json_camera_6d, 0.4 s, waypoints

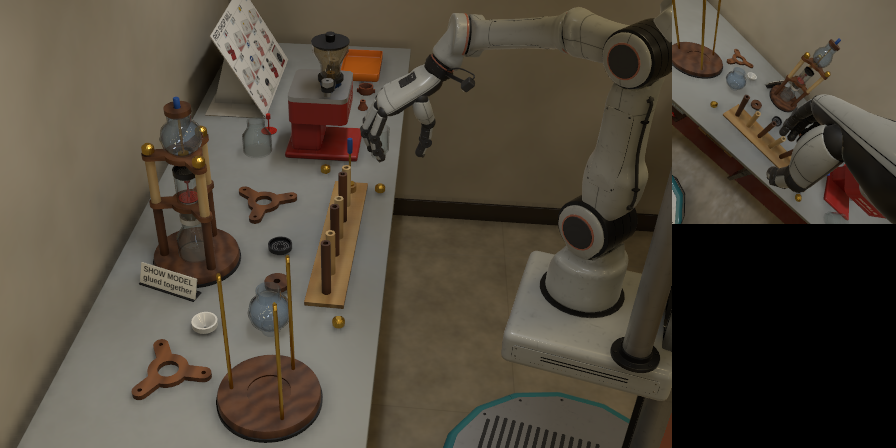R 143 -163 1836, 2 80 60, -100 7 -5, 67, tips 21 23 176, 30 111 178, 6 111 178, -18 112 173, -39 114 155. Base. Camera 1244, -1 -81 -59
{"arm": {"position": [0.143, -0.163, 1.836], "rotation": [0.081, 0.599, -0.796, -0.996, 0.068, -0.051], "gripper": 0.067, "thumb": [0.021, 0.023, 0.176], "index": [0.030, 0.111, 0.178], "middle": [0.006, 0.111, 0.178], "ring": [-0.018, 0.112, 0.173], "little": [-0.039, 0.114, 0.155]}, "base": [0.000, 0.000, 0.000]}

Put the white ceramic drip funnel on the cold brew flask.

{"arm": {"position": [0.019, -0.110, 1.781], "rotation": [0.173, 0.594, -0.786, -0.985, 0.111, -0.133], "gripper": 0.068, "thumb": [0.021, 0.022, 0.176], "index": [0.030, 0.111, 0.178], "middle": [0.006, 0.112, 0.178], "ring": [-0.018, 0.112, 0.173], "little": [-0.039, 0.114, 0.155]}, "base": [0.000, 0.000, 0.000]}
